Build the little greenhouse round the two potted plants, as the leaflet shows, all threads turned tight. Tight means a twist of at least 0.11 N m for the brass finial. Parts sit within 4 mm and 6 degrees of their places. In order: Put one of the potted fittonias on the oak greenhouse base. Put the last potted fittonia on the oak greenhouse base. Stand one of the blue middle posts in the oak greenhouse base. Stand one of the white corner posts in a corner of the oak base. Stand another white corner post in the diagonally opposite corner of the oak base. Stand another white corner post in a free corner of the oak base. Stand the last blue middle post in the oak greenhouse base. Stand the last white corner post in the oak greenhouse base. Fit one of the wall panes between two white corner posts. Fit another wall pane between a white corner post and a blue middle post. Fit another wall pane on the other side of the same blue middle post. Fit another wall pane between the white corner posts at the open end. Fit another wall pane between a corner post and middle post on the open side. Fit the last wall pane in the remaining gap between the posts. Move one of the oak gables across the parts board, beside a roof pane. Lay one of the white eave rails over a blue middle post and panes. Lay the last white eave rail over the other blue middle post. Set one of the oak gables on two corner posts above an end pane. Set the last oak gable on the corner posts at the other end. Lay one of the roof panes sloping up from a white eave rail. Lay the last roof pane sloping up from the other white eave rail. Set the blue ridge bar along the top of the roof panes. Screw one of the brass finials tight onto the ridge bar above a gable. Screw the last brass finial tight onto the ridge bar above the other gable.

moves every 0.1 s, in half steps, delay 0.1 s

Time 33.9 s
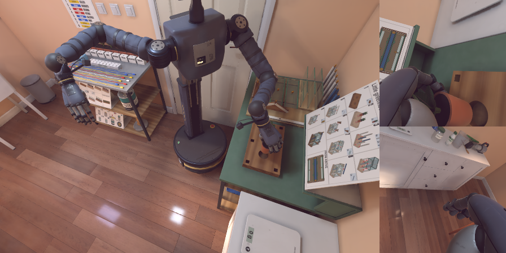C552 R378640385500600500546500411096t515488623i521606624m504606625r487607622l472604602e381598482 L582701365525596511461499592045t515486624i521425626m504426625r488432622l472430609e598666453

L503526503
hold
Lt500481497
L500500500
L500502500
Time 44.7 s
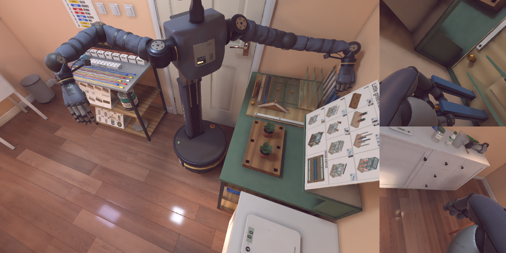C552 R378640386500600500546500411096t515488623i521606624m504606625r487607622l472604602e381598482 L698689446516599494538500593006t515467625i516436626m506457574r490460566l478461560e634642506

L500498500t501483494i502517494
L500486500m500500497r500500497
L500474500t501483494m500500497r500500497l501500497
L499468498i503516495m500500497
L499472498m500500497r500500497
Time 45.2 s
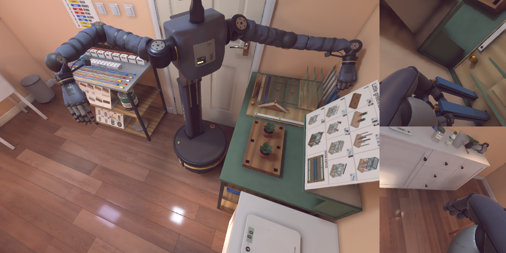C552 R378640386500600500546500411096t515488623i521606624m504606625r487607622l472604602e381598482 L698686446516599494538500593003t515466624i515438625m506456570r490460562l479461556e634641506

L498484501m500500497r500499497l500500498
L500494500
Lm500500497r500499497l500500498
L500500500
L500496500
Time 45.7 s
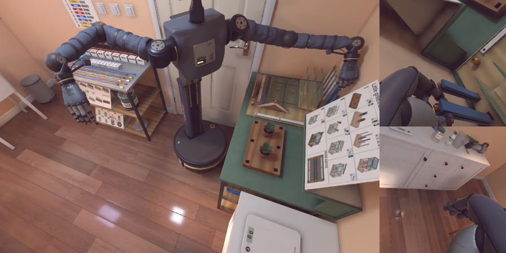C552 R378640386500600500546500411096t515488623i521606624m504606625r487607622l472604602e381598482 L698683446516599494538500593003t515465624i516438625m507456565r490459558l479461553e634640507

L498480501t502484494m500499498r500499499l500499499
L497458500
L493430498503498500500
L486410496504498502500i502517494r499499499l500499499e509464508
L472402495504500502500
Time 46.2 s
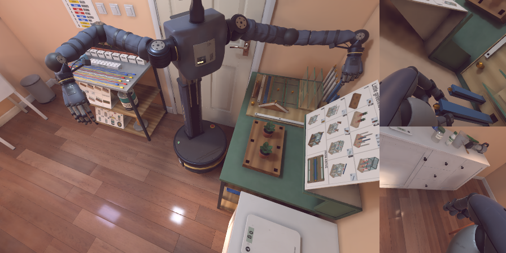C552 R378640386500600500546500411096t515488623i521606624m504606625r487607622l472604602e381598482 L697672446516599495537499593004t515465624i516438625m507455563r490458557l478460552e635638508

L458404493504500502500
L437420490505500503500
L420440488504500505500
L408464486504500505500
L398484483505498503500
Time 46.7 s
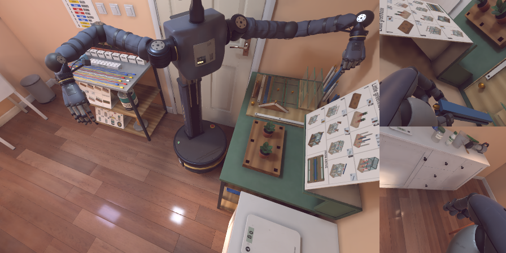C552 R378640386500600500546500411096t515488623i521606624m504606625r487607622l472604602e381598482 L684652444514599499537496593004t515465624i516438625m507455563r490458556l478459551e636631515

L394496481505498503500
L394500479505500506500e492482540
L396500474505500506500e497486521
L398502468505500506500
L402502457504500505500t503484495r500499500l500499500
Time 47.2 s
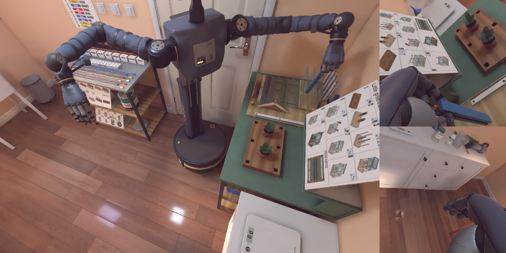C552 R378640386500600500546500411096t515488623i521606624m504606625r487607622l472604602e381598482 L653650438511599505536491593004t515465624i516438625m507455563r490458556l478459551e634628526

L407500447504500505500
L415500438505498503500
L422500427507498505500
L431500417507500505500
L440500409505500503500
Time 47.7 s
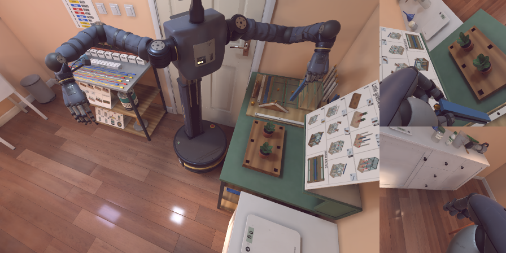C552 R378640386500600500546500411096t515488623i521606624m504606625r487607622l472604602e381598482 L631650425508599510536488593004t516465624i516438625m507455563r490457556l478458551e635636510

L452500405505500503500
L460500401
L467500397504500502500
L473500395505498503500
L476504395
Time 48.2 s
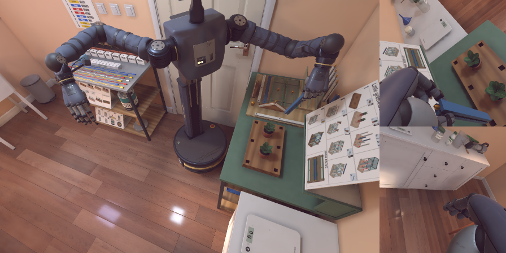C552 R378640386500600500546500411096t515488623i521606624m504606625r487607622l472604602e381598482 L618650396504599516536484592004t516465624i516438625m507455563r490457556l478458551e631640479

L477510397503500503500
L479530403504500502500
L483550413504500502500
L486574433
L492592452501498502500
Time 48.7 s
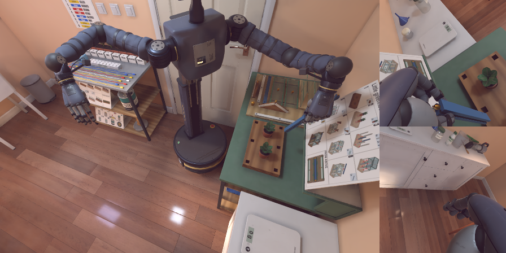C552 R378640386500600500546500411096t515488623i521606624m504606625r487607622l472604602e381598482 L611658370502598521536480591004t516465624i516438625m507455563r490457556l478458551e620637455

L497600474501498502500
L500596487501500502500
L502578496
L502552499
L501526502
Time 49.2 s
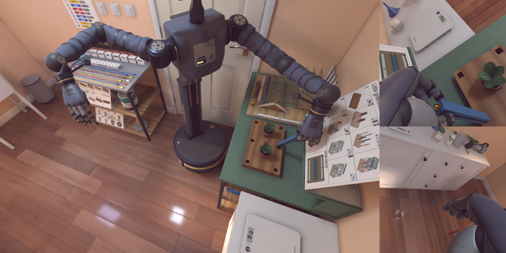C552 R378640386500600500546500411096t515488623i521606624m504606625r487607622l472604602e381598482 L610680365500597523536479591004t516465624i516438625m507455563r490457556l478458551e614645451

hold
hold
Lt501484495
L502500499
L502504499501502502500
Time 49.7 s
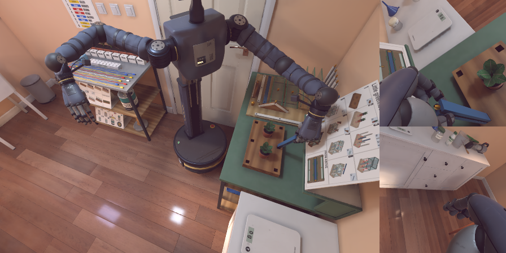C552 R378640386500600500546500411096t515488623i521606624m504606625r487607622l472604602e381598482 L610683365501598522536479591004t516465624i516438625m507455563r490457556l478458551e613646452

L502508499503506503500
L502510499504506505500
L502510499504506505500
L502506496
L504502492
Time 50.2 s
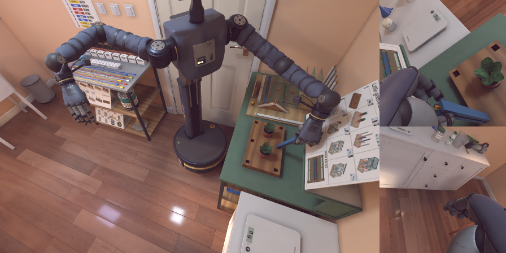C552 R378640386500600500546500411096t515488623i521606624m504606625r487607622l472604602e381598482 L611685365498597525541478589004t516465624i516438625m507455563r490457556l478458551e612645450

L505500488
L504500489
L500498500496500498500
L496498511489500496500
L492498525481500492500
